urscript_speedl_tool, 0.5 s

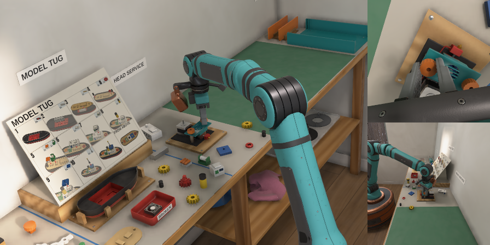R -46 986 1757, 0 100 0, 8 0 -100, 25. Camera 1051, -6 49 87, 99 12 0

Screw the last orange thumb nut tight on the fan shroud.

speedl(in_tool([0.000, 0.000, 0.000, 0.00, 0.00, 2.08]), a=5)
rq_move(209)
